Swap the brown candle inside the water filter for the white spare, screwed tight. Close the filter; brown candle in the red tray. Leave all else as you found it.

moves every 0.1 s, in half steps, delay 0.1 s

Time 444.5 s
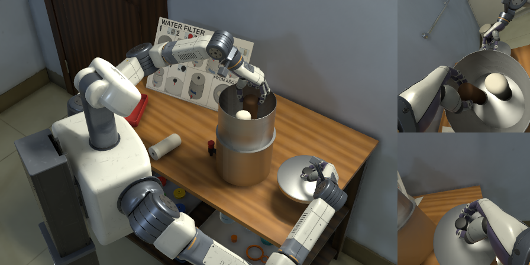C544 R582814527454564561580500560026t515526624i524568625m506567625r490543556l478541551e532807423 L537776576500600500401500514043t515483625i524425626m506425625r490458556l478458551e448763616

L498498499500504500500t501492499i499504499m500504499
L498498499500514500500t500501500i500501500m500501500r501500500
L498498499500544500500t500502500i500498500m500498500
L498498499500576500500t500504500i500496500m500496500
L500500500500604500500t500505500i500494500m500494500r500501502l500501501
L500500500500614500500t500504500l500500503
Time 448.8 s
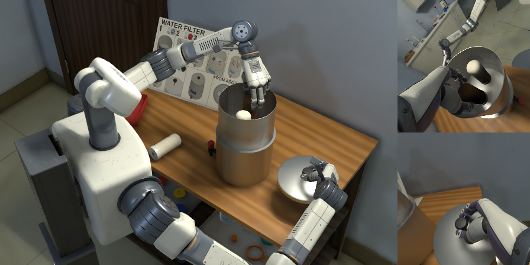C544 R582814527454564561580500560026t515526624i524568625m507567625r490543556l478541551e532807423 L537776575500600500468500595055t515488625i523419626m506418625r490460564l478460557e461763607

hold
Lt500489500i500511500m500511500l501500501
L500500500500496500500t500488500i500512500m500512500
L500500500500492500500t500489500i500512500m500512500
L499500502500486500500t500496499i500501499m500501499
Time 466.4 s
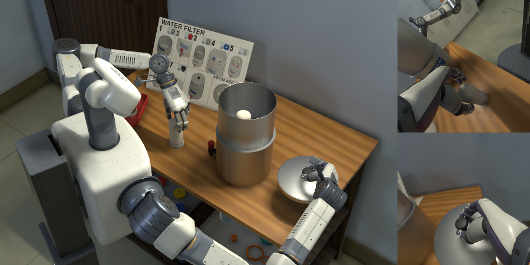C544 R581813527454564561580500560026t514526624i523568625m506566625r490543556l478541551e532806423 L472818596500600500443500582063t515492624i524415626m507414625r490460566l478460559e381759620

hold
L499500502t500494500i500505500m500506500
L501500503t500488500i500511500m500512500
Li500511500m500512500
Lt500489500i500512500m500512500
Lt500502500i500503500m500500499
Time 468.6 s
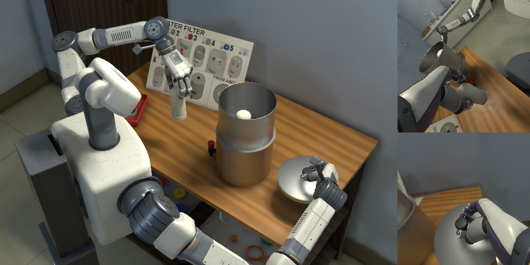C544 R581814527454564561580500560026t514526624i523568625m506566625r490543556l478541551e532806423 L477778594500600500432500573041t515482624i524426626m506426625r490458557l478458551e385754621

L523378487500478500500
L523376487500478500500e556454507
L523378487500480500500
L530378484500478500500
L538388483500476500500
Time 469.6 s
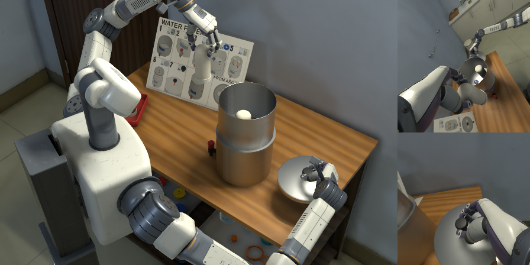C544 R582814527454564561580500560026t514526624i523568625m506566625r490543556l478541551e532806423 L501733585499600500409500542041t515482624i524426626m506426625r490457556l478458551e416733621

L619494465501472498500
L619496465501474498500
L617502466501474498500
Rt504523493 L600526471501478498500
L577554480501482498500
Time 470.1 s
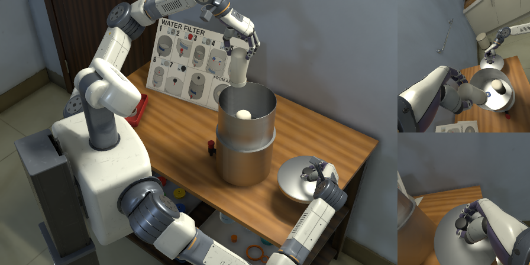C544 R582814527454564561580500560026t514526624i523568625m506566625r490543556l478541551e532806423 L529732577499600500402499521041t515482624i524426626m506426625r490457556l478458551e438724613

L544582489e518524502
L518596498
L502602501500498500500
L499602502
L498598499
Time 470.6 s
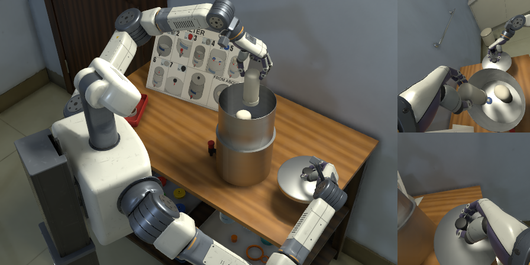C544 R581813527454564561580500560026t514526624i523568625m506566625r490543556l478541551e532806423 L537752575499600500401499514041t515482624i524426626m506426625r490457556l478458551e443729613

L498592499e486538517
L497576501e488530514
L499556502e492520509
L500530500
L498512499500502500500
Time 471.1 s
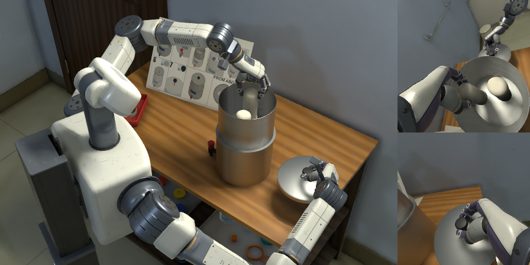C544 R581813527454564561580500560026t514526624i523568625m506566625r490543556l478541551e532806423 L537771576499600500401499514041t515482624i524426626m506426625r490457556l478458551e441738617

hold
L498498499
hold
L500498500500498500500
hold
hold
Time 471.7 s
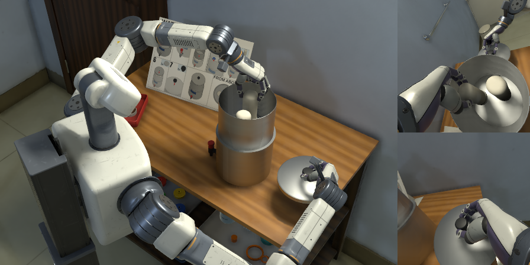C544 R581814527454564561580500560026t514526624i523568625m506566625r490543556l478541551e532806423 L537771575500600500401499515041t515482624i524426626m506426625r490457556l478458551e441738617

hold
L502506501
L503516502
L503520502
L502518501
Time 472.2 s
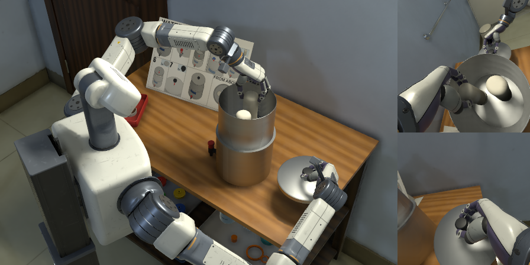C544 R581814527454564561580500560026t514526624i523568625m506566625r490543556l478541551e532806423 L538773576499600500401499514041t515482624i524426626m506426625r490457556l478458551e441739617

L500514500
L498512499
hold
L500502500i497514496m500512497
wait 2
L500502500500512500500
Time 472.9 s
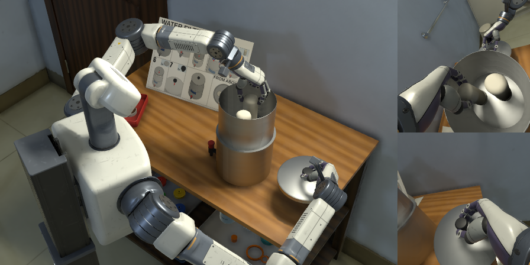C544 R581813527454564561580500560026t514526624i523568625m506566625r490543556l478541551e532806423 L538776576500600500401500514042t515483624i523427625m506426625r490457556l478458551e441741617

L497502501500526500500
L497502501500548500500
L497502501500564500500
L500502500500580500500
L500502500500590500500e535528488
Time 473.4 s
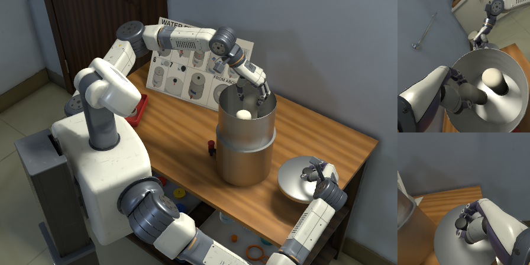C544 R581814527454564561580500560026t514526624i523568625m506566625r490543556l478541551e532806423 L537776576500600501408500539042t515482624i523426625m506426625r490457556l478458551e442744618

L500502500500592500500
L500502500499588502500
L500502500499576502500
L500502500500562500500
L500498500500538500500
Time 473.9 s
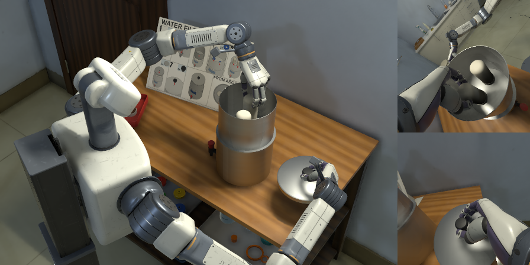C544 R581814527454564561580500560026t514526624i523568625m506566625r490543556l478541551e532806423 L537776576500600500454500589042t516482624i523426625m506426625r490457556l478458551e453750613

L500492500500518500500
hold
hold
hold
L498498499500498500500t500480496i499511498m500510498
L498500499500494500500t500493499i500504499m500503499
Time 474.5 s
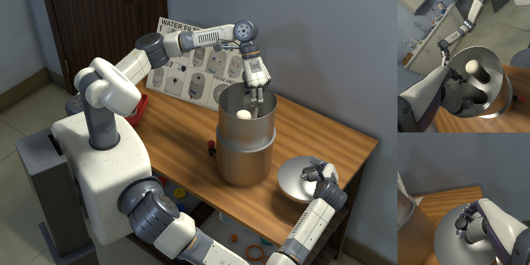C544 R581814527454564561580500560026t514526624i523568625m506566625r490543556l478541551e532806423 L537776576500600500471500596042t516482624i523426625m506426625r490457556l478458551e457750610

L498500499500480500500t500501500i500499500m500499500e486494510
L498500499500466500500t500503500i500497500m500497500
L498500499500444500500t501504500i499495500m500495500
L500500500500424500500t501505500i500492500m500493500r500502504l500502503e446484529
L499500502500406500500t500503500i500495500m500495500r500501503l500501503
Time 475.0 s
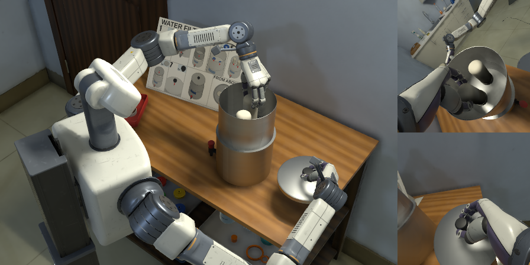C544 R582814527454564561580500560026t514526624i523568625m506566625r490543556l478541551e533807423 L537776576500600500452500588048t515486624i523423625m506423626r490457556l478458551e452749613

L497500501500398500500t499501500i501498500m500498500r500502507l501502506
L498502499501396498500r500500504l501501503
L499500497499402497500t500499500r500500504l501502504e473456504
L501498498499434497500t500499500r500500502
Rm501493498 L500498500498470499500r500500502l500501502
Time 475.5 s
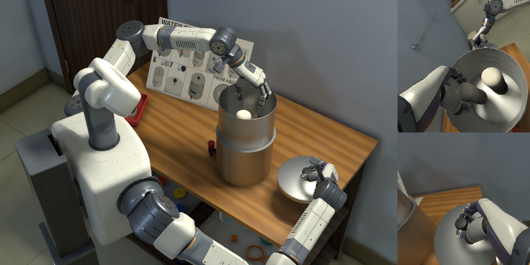C544 R581814527454564561580500560026t514526624i523568625m506566625r490543556l478541551e532806423 L537776576500600501404500528055t515489624i524419625m506419626r490459563l479461557e441742618

Lr500500502l500500502
Lr500500502
Lr500501501
Lr500501501
Lt500490500i500510500m500510500
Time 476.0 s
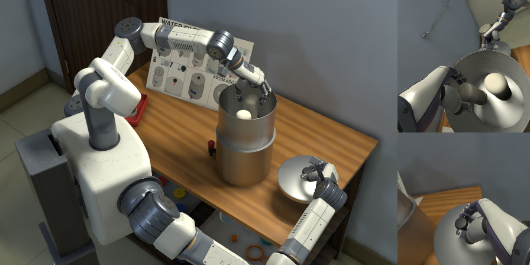C544 R581814527454564561580500560027t514526624i523568625m507567626r490543556l478541551e532806423 L537776576500600500401500515055t515488624i524419625m506419626r490459566l478461560e440740617

L500500500500502500500t500488500i500512500m500512500
L500500500500506500500t500488500i500512500m500512500
L500500500500512500500t500499500i499500500m500502499
L498502499500530500500t500492498i499502499m500503498r500500499l500499499
L497502501500560500500t501486497i499504499m500505497r500500497l501500497
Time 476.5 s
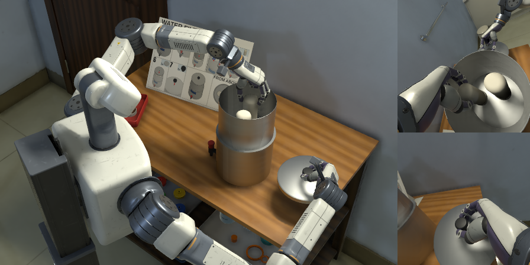C544 R582814527454564561580500560027t514526624i523568625m507567626r490543556l478541551e532806423 L538776576500600500402500520044t515484625i524425626m506425626r490460566l478461560e441740617

L500500500500590500500t501484497i499507499m500507498l501499497
L500500500499612502500i499508499m500509498r500500497e556554482
L501500498500618500500t500486498r500500497l501499498
L501500498500608500500l500500498
L499500497500584500500t499485498r500500497l500500498
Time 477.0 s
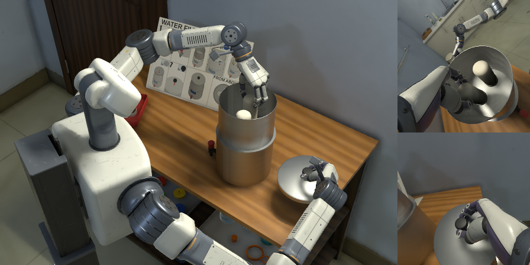C544 R581814527454564561580500560027t514526624i523568625m507567626r490543556l478541551e533807423 L537776576500600500444500583043t516483624i523426625m506425625r490460562l479460556e449750615

L498500499500548500500
Lm500507498r500499497l500499498
L500500500
hold
Lt499485497i500506499r500500498l500500499
Rt505523493 Lt499493499i500503499m500503499r500500499
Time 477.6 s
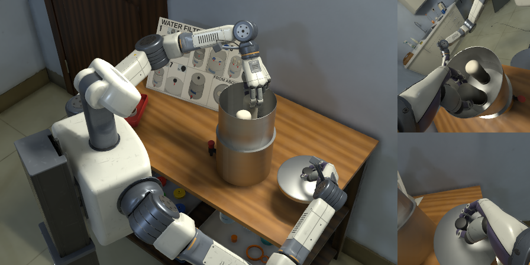C544 R581813527454564561580500560027t514526624i523568625m507567626r490543556l478541551e533807423 L537776576500600500470500595043t516483625i523426625m506426625r490459558l479459553e457752610

L500500500500494500500t500501500i500499500m500499500r500500501l500500501
L500500500500470500500t500502500i500497500m500498500r500500501l500500501
L500500500500434500500t500504500i499496500m500496500e447488532
L499500502500404500500t500505500i500493500m500494500r500500502l500500502
L497498501501390498500t500504500i500495500r500502503l501501504
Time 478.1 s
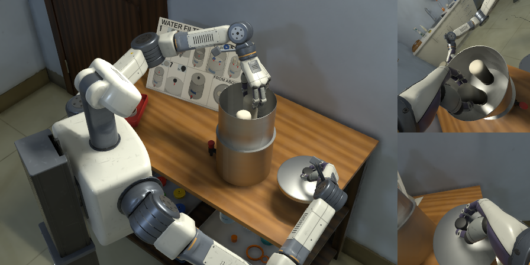C544 R582814527454564561580500560027t516526624i523568625m507567626r490543556l478541551e533807423 L538776576499600500446499584049t515487625i523423625m506423626r490459558l478459553e453751613

L498500499501388498500t500501500r500501506
L499498497499392497500t500499500l501501504
L501498498499412497500t500498500
L500498500498450499500r500500502l500500502
Lr500499502l500500501
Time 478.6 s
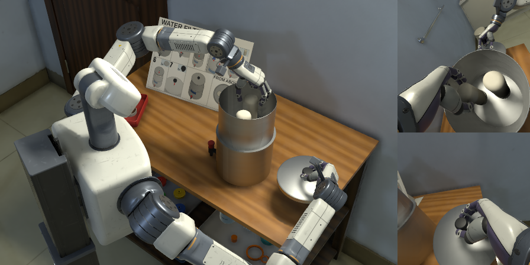C544 R581814527454564561580500560027t516526624i523568625m507567626r490543556l478541551e532806423 L537776576500600501402500519055t515488625i524419625m506419626r490460565l479461559e441744618

L500502500500496500500
L500500500
hold
Lt500495500i500505500m500505500
L500500500500502500500t500488500i500512500m500512500
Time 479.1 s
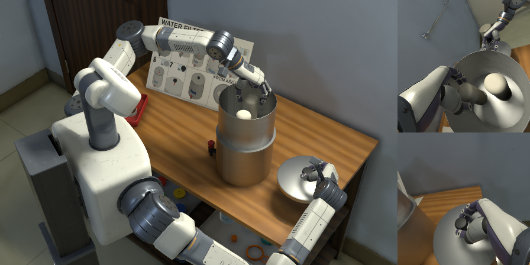C544 R581814527454564561580500560027t516526624i523568625m507567626r490543556l478541551e532806423 L537776576500600501401500514054t515488625i524419625m506419626r490459566l479461559e441743618

L500500500500504500500i500512500m500512500
L500502500499510502500t500499500i500499500m500500499e497496501
L498502499499520502500t500494498i499500499m500501498r500500498l500500499
Rt502523493m499492497 L497502501500548500500t500487498i499502499m500503498r500500497l500500497
L500500500500580500500t500486497i499506499m500506498
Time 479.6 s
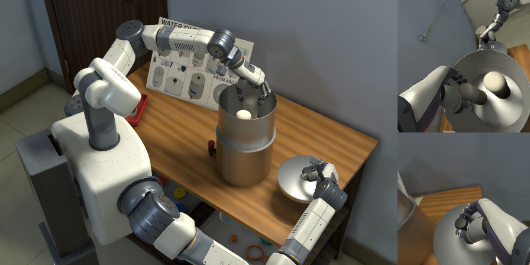C544 R581813527454564561580500560027t516526624i523568625m507567626r490543556l478541551e532806423 L537776576500600500403500523044t516483624i523424625m506424625r490459565l479461559e441743618

L502500501500606500500t500486498i500508499m500509498r500500497e542558488
L501500498500620500500r499500497l501499498
L501500498498614499500l501499498
L501500498500598500500r500500497l501499498
L501500498500562500500t499485498l500500498
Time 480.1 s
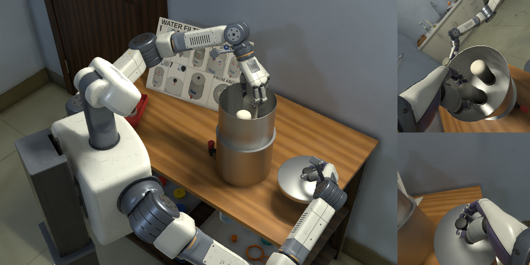C544 R581814527454564561580500560026t514526624i523568625m506566625r490543556l478541551e532806423 L537776576500600500452500588043t516482624i524425625m506425625r490460561l479460555e451752614

L501500498500530500500t499485497r500499497l500500498
hold
Lm500506499r500499498l500499498
hold
Lt499492499i500503499m500504499
L499500497500496500500t500499500i500501500m500501500r500500501l500501501
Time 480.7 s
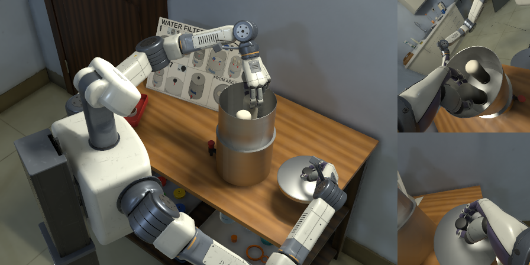C544 R581813527454564561580500560026t514526624i523568625m506566625r490543556l478541551e532806423 L537776576500600500470500595043t516483624i524425625m506425625r490459557l478459552e457753610

L501500498500476500500t500502500i500498500m500498500
L500500500502440501500t500503500i500496500m500496500e455494527
L499500502500410500500t500504500i500494500m500495500
L497498501500392500500i500496500m500496500
L497498501499388497500t500502500i500497500r500501501l501500501e436468529
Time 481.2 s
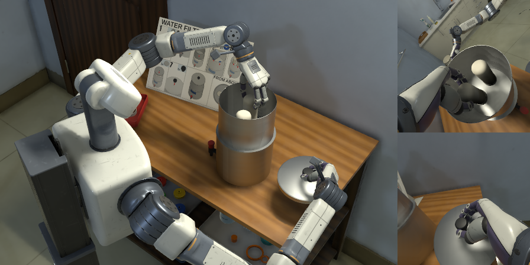C544 R582814527454564561580500560026t514526624i523568625m506566625r490543556l478541551e533807423 L537777576499600501435499576052t516487624i524421625m506421625r490459558l478460553e451752614

L498498499499390497500r500502503l501501503
L499498497499404497500t500499500m500499500r500502503l501502503
L501500498498440499500r500502503l500501505
Lt499499500r500500502
Lr500500502
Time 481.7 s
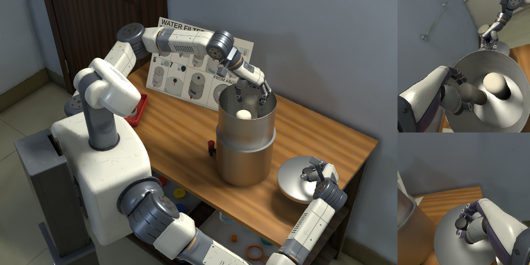C544 R581814527454564561580500560026t514526624i523568625m506566625r490543556l478541551e532806423 L537776576500600500401500515054t516488624i524419625m506419625r491461562l479462557e442745618

hold
L498498499500500500500r500500502l500500501
Lt500499500i500501500m500501500r499499503
Lt500488500i500512500m500512500
L500500500500502500500
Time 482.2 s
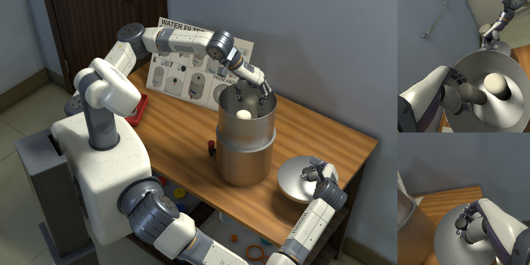C544 R581814527454564561580500560026t514526624i523568625m506566625r490543556l478541551e532806423 L537776576500600500401500515053t515487624i524420625m506419625r490461565l478461559e442745618

L500500500500508500500t500489500i500511500m500511500
L500500500500516500500t500497499i499499500m500500499r500500499
L499502502500540500500t501490498i499500499m500502498r500500497l501499498
L497502501499570502500t501485497i499503499m500504497
L500502500499598502500i499505499r500500497l501499497
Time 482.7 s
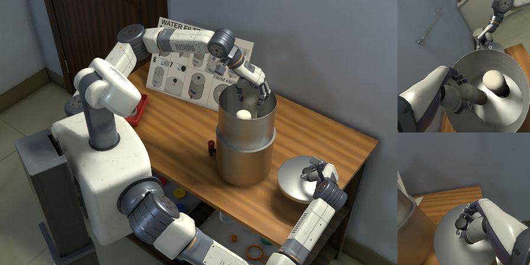C544 R581813527454564561580500560026t514526624i523568625m506566625r490543556l478541551e532806423 L537776576500600500405500531044t516483624i524424625m506424625r490460565l479461558e442746618

L501500498500612500500t500486498i499509499m500509498r500500497e548524479
L501500498500612500500t499486498l501500498
L501500498500602500500r500500497l500500498
L501500498500576500500t499485497i499507499l500500498
L500500500500542500500
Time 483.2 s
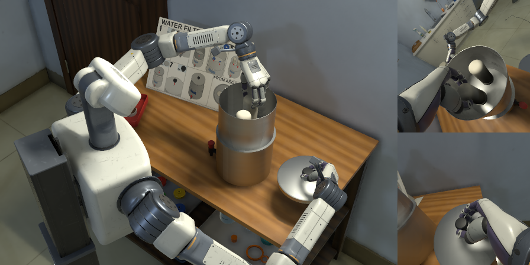C544 R581814527454564561580500560026t514526624i523568625m506566625r490543556l478541551e532806423 L537776576500600500460500592042t516483625i524426625m506425625r490460561l479460555e453752613

Lm500506499r500499497l500499498
hold
hold
Rt505523493 Lt499484497r500499498l500499498
L501500498
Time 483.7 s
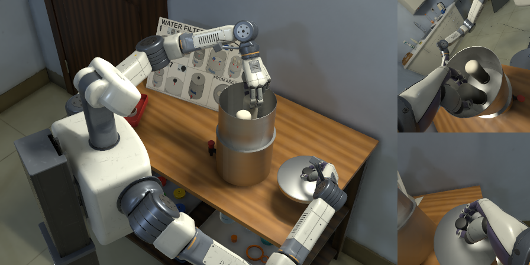C544 R581813527454564561580500560026t514526624i523568625m506566625r490543556l478541551e532806423 L537776576500600500471500596042t516483624i524426625m506425625r490459558l478459553e457752610

L503500499
Lt498485497r500498499
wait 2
L501502498500496500500t499492499i500503499m500503499
L501502498500486500500t500499500i500499500m500499500r500501500
L503502499501454498500t500502500i500498500m500498500e465496522
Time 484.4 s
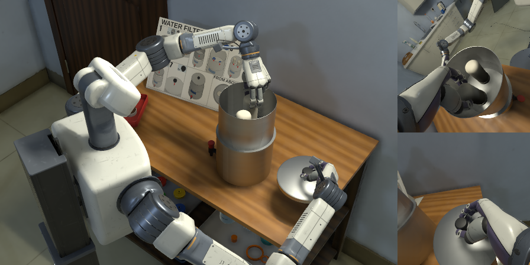C544 R581813527454564561580500560026t515526624i523568625m506566625r490543556l478541551e532806423 L537776576500600500470500595043t516483624i524426625m506425625r490457556l478458551e458752610

Rt503523493 L502500501501422498500t500504500i500495500m500496500
L499500502500396500500t501504500i500493500m500494500r500501502l500501501
L497498501498388499500t500504500i500495500r500502506l501503503e435470531
L498498499499390497500t500501500r500501505l500501504
L498498499499396497500l501501503
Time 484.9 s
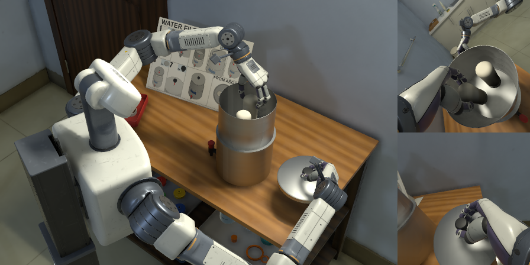C544 R581813527454564561580500560026t515526624i523568625m506566625r490543556l478541551e533807423 L538777576499600501420499561055t515488624i524419625m506419625r490459558l478459552e446750617

L501500498499426497500r500500502l500499504
Lr500500502l501501504
L500500500500490500500m501500500l501501504
Lr500500502
Lr500500502
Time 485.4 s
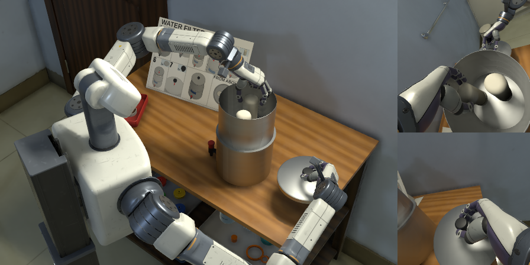C544 R581814527454564561580500560026t515526624i523568625m506566625r490543556l478541551e533807423 L538776576500600500401500514055t515488624i524419625m506418625r490460563l479461558e442744618

Lr500500502
L500500500t500494500i500506500m500506500r500500502
L500500500500502500500t500488500i500512500m500512500
L500500500500506500500t500488500i500512500m500512500
L500500500500512500500t500499500i500499500m500500499
L500502500500522500500t500494498i499500499m499501498r500500499l500500499
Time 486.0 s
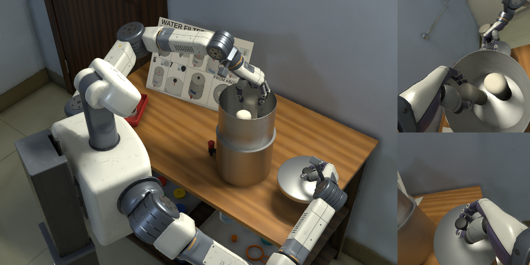C544 R581814527454564561580500560026t515526624i523568625m506566625r490543556l478541551e533807423 L538776576500600500401500516044t515484625i524426626m507425626r490460566l479461559e442744618

L499502502499550502500t500488498i499503499m499503498r500500497l500500497
Rt502523493 L499500502499582502500t500485498i499506499m500505499
L502500501500608500500t499487498m500506499r500500497e545546484
L503500499500618500500t499486498i499508499m500508499r500500497l501499497
L503500499500614500500
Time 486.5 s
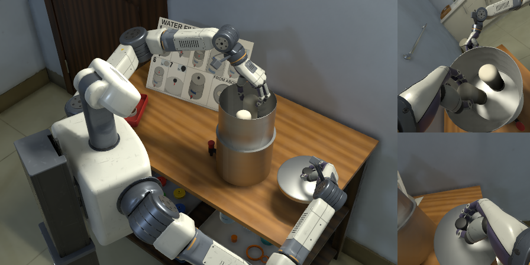C544 R581813527454564561580500560026t514526624i523568625m506566625r490543556l478541551e533807423 L537776576499600501419499559043t517482624i524425625m506424625r491460563l479461557e445750617

L501500498498594499500t498486498r500500497
L501500498498560499500t497485497m500507498r499500497l500500498
hold
hold
Lt497485497r500499498l500499498
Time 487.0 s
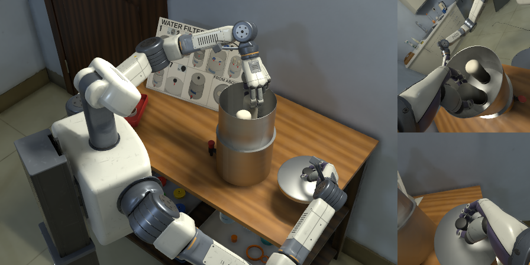C544 R581814527454564561580500560026t514526624i523568625m506566625r490543556l478541551e532806423 L537777576501600500470501595043t517483625i524426625m506425625r490460559l479460553e457754610

hold
L503500499502498501500t498492499i500503499m500503499r500500499l500500499
L501500498502494501500t501500500i500499500m500500501r500501501l500501501
L501500498502472501500t500502500i500498500m500498500
L502500501500438500500t500504500i500496500m500496500
